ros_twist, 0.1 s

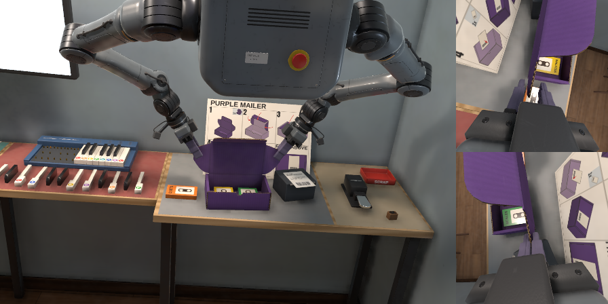R 391 -156 153, 0 53 -85, 100 1 0, 6. L 388 132 157, 0 -53 -85, -100 -1 0, 30. Base. Camera -1094 212 835, 90 -11 -41, -9 -99 8

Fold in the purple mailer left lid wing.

right_twist: {linear: {x: 0.000, y: 0.000, z: 0.000}, angular: {x: 0.00, y: 0.00, z: 0.00}}
right_gripper: {position: 0.000}
left_twist: {linear: {x: 0.000, y: 0.000, z: 0.000}, angular: {x: 0.00, y: 0.00, z: 0.00}}
left_gripper: {position: 0.000}
cmd_vel: {linear: {x: 0.000, y: 0.000}, angular: {z: 0.00}}
